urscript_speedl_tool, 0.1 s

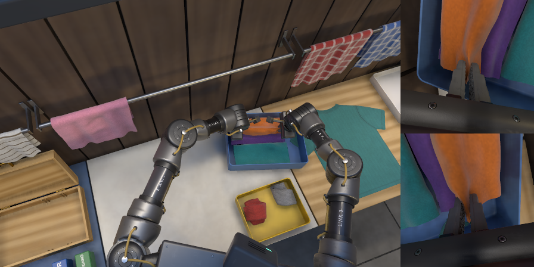R 370 1214 580, -2 96 28, -5 -28 96, 10. L 166 1208 572, 11 94 31, 4 31 -95, 8. Camera 1284, 0 91 42, 100 0 0

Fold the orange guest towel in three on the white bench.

speedl(in_tool([0.000, 0.001, 0.005, 0.04, 0.01, 0.00]), a=5) # right
rq_move(242) # right
speedl(in_tool([0.000, 0.000, 0.000, 0.00, 0.00, 0.00]), a=5) # left
rq_move(243) # left
